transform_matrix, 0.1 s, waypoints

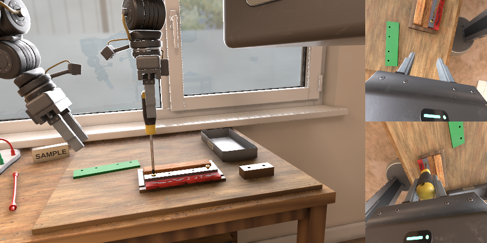R 498 70 939, 0 1 -100, 92 -40 -1, 33. L 559 220 885, -18 -45 -88, -93 36 0, 56. Camera -40 326 1048, 82 -52 -23, -54 -84 -5
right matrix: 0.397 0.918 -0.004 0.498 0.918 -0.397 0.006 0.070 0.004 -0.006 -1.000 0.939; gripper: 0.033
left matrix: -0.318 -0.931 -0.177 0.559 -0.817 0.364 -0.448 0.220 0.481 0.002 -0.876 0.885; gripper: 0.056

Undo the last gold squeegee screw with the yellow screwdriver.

right matrix: -0.421 0.907 -0.001 0.502 0.907 0.421 0.002 0.070 0.002 0.000 -1.000 0.936; gripper: 0.001
left matrix: -0.318 -0.931 -0.177 0.559 -0.817 0.364 -0.448 0.220 0.482 0.002 -0.876 0.885
